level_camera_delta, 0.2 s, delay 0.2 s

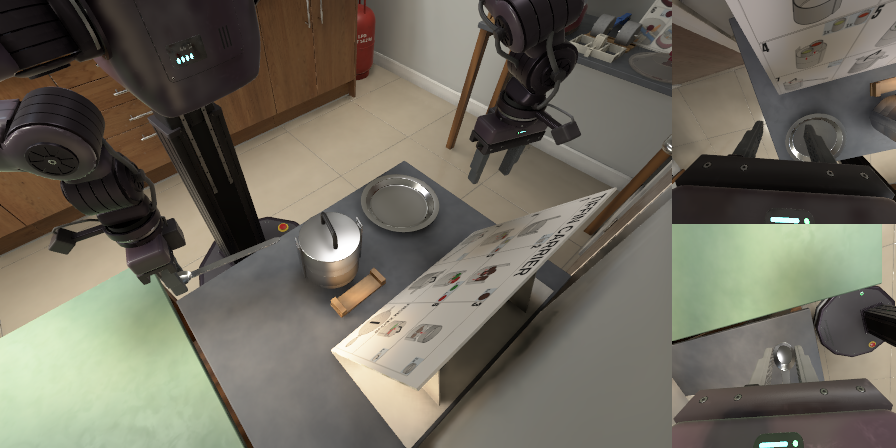R -281 482 267, 5 99 -9, -47 10 88, 29. L 281 431 461, 0 100 0, -95 0 -31, 58. Camera 612, -2 78 62, 100 3 0

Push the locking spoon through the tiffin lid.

R517518507500512499471 L501500500
